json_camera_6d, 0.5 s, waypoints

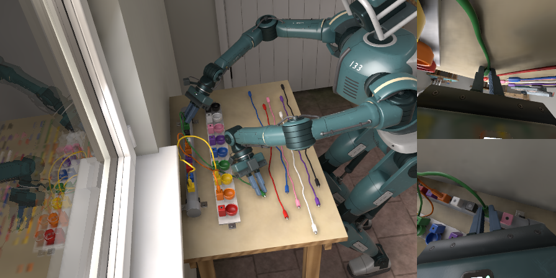R -85 -80 1736, -50 84 22, -57 -50 65, 12. L 181 178 1518, 42 91 -2, 87 -40 29, 12. Base. Camera 1182, -11 -73 -67
{"right": {"position": [-0.085, -0.080, 1.736], "rotation": [-0.654, -0.198, -0.730, -0.571, -0.505, 0.648], "gripper": 0.012}, "left": {"position": [0.181, 0.178, 1.518], "rotation": [-0.257, 0.140, 0.956, 0.869, -0.400, 0.292], "gripper": 0.012}, "base": [0.000, 0.000, 0.000]}

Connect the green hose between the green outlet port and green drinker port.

{"right": {"position": [-0.085, -0.080, 1.736], "rotation": [-0.655, -0.197, -0.730, -0.571, -0.504, 0.648], "gripper": 0.000}, "left": {"position": [0.178, 0.169, 1.510], "rotation": [-0.318, 0.078, 0.945, 0.862, -0.392, 0.322], "gripper": 0.000}, "base": [0.000, 0.000, 0.000]}
